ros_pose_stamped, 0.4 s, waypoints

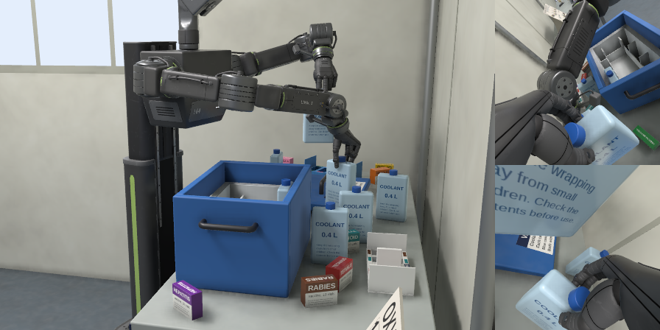R 548 89 205, -4 -12 -99, 33 94 -12, 29, tips 14 18 104, 21 60 105, 6 60 105, -9 35 47, -18 36 43. L 458 118 398, -7 9 -99, -56 82 12, 29, tips 12 -18 104, 20 -59 105, 5 -59 105, -9 -36 47, -18 -35 43. Base. Camera 1131 -1428 580, -50 83 -23, 86 51 0
right_pose: {position: {x: 0.5478, y: 0.0888, z: 0.2049}, orientation: {x: -0.170, y: -0.984, z: 0.061, w: 0.012}}
right_gripper: {position: 0.0287}
right_thumb: {thumb_x: 0.0139, thumb_y: 0.0184, thumb_z: 0.1044}
right_index: {index_x: 0.0208, index_y: 0.0596, index_z: 0.1052}
right_middle: {middle_x: 0.0061, middle_y: 0.0598, middle_z: 0.1050}
right_ring: {ring_x: -0.0087, ring_y: 0.0354, ring_z: 0.0472}
right_little: {little_x: -0.0184, little_y: 0.0355, little_z: 0.0426}
left_pose: {position: {x: 0.4576, y: 0.1178, z: 0.3977}, orientation: {x: 0.297, y: -0.953, z: -0.054, w: 0.021}}
left_gripper: {position: 0.0288}
left_thumb: {thumb_x: 0.0117, thumb_y: -0.0179, thumb_z: 0.1044}
left_index: {index_x: 0.0195, index_y: -0.0591, index_z: 0.1051}
left_middle: {middle_x: 0.0052, middle_y: -0.0594, middle_z: 0.1052}
left_ring: {ring_x: -0.0087, ring_y: -0.0357, ring_z: 0.0467}
left_little: {little_x: -0.0182, little_y: -0.0348, little_z: 0.0425}
base: {forward: 0.0000, left: 0.0000, turn_left: 0.000}

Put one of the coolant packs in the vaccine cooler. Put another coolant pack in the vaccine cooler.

right_pose: {position: {x: 0.5437, y: 0.0419, z: 0.3586}, orientation: {x: -0.305, y: -0.950, z: 0.056, w: 0.020}}
right_gripper: {position: 0.0142}
right_thumb: {thumb_x: 0.0158, thumb_y: 0.0446, thumb_z: 0.0953}
right_index: {index_x: 0.0188, index_y: 0.0451, index_z: 0.1013}
right_middle: {middle_x: 0.0052, middle_y: 0.0463, middle_z: 0.1001}
right_ring: {ring_x: -0.0089, ring_y: 0.0356, ring_z: 0.0471}
right_little: {little_x: -0.0181, little_y: 0.0356, little_z: 0.0424}
left_pose: {position: {x: 0.4571, y: 0.1176, z: 0.3989}, orientation: {x: 0.297, y: -0.953, z: -0.055, w: 0.020}}
left_gripper: {position: 0.0137}
left_thumb: {thumb_x: 0.0147, thumb_y: -0.0449, thumb_z: 0.0963}
left_index: {index_x: 0.0185, index_y: -0.0461, index_z: 0.1022}
left_middle: {middle_x: 0.0046, middle_y: -0.0457, middle_z: 0.1002}
left_ring: {ring_x: -0.0084, ring_y: -0.0354, ring_z: 0.0469}
left_little: {little_x: -0.0179, little_y: -0.0348, little_z: 0.0424}
base: {forward: -0.0002, left: -0.0001, turn_left: 0.000}
